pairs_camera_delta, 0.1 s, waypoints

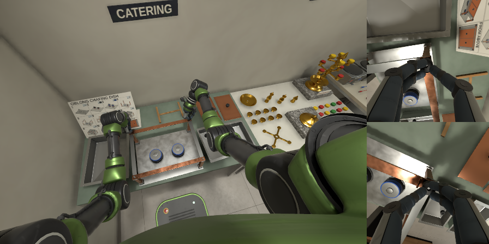R 38 -36 977, 0 53 85, 71 -60 37, 4, tips 0 -11 145, 12 10 147, -12 10 146. L -346 47 923, 0 53 85, -1 -85 53, 4, tips 0 11 146, 12 -10 147, -12 -11 147. Base. Camera 1026, 0 -53 -85

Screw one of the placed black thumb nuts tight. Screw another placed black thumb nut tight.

R: position x=+0 y=+4 z=+7 rotation rx=+0.0 ry=+6.8 rz=+10.8 grip=+1 thumb thumb_x=+0 thumb_y=+0 thumb_z=+0 index index_x=+0 index_y=+0 index_z=+0 middle middle_x=+0 middle_y=+0 middle_z=+1 | L: position x=+2 y=+4 z=+7 rotation rx=+0.2 ry=+6.6 rz=+10.6 grip=-1 thumb thumb_x=+0 thumb_y=-1 thumb_z=-1 index index_x=+0 index_y=+0 index_z=+0 middle middle_x=+0 middle_y=+0 middle_z=+0 | base forward=+0 left=+0 turn_left=+0.0
